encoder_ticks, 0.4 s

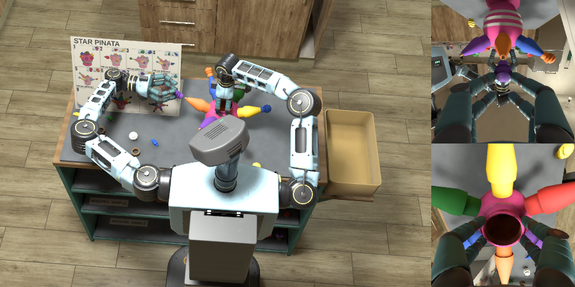R joints 122 5 -118 76 -52 78 65, 487 13 1032, 0 0 -100, -99 11 0, 54, tips 19 -35 131, 19 36 131, -19 35 131, -19 -35 131. L joints 89 61 -103 74 3 82 -13, 505 206 1076, -8 -100 -4, 100 -8 0, 22, tips 19 19 131, 19 -19 131, -19 -20 131, -19 17 130. Torso joints 676. Base. Camera -635 45 2566, 53 -1 -85, 5 -100 4
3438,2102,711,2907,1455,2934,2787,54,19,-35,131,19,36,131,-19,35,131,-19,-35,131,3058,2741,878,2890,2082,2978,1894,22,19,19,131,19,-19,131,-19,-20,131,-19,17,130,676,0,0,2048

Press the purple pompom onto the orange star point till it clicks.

3430,2098,706,2906,1453,2929,2788,39,19,-23,129,19,17,128,-19,17,128,-19,-16,128,3049,2734,880,2904,2082,2956,1887,8,18,18,130,20,-17,130,-19,-19,131,-19,16,130,676,0,0,2048
